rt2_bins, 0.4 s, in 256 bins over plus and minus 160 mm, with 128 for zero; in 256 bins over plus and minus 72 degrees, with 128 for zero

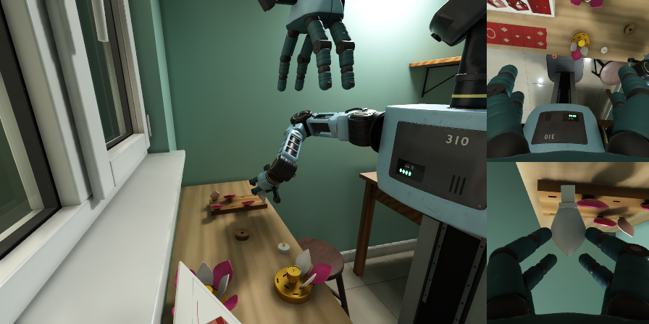R 327 -471 128, 5 -79 -62, 100 7 0, 37, tips 19 -26 131, 19 27 131, -19 22 130, -19 -22 130. L 411 -28 512, 0 0 -100, 0 -100 0, 112, tips 19 66 131, 19 -66 131, -19 -66 131, -19 66 131. Base. Camera 631 314 498, -27 -92 -30, -96 29 -3

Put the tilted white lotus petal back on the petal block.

0 113 85 102 107 128 117 204 128 128 128 128 128 128 128 128 128 128 128 128 128 128 128 128 128 128 0 128 128 128 128 128 128 128 128 128 128 128 128 128 128 128
